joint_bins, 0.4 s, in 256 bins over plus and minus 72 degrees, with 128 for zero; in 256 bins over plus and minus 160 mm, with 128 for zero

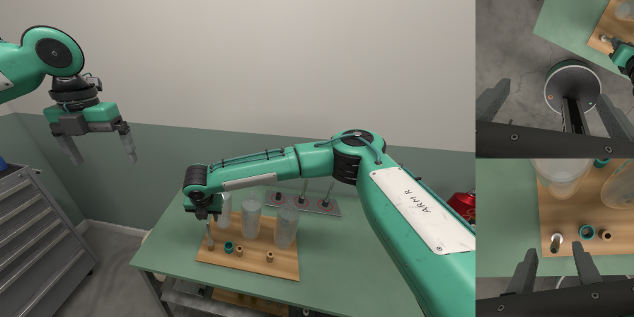R joints 96 7 -105 94 80 -76 -83, 574 72 195, 26 -2 -97, -13 -99 -1, 44. L joints 117 53 -88 105 113 -107 57, 514 275 479, 0 0 -100, 0 -100 0, 110. Torso joints 672. Base. Camera 145 -3 704, 84 -5 -54, -6 -100 0

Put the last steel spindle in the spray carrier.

122 126 124 125 122 132 129 103 128 128 128 128 128 128 128 255 128 128 128 128
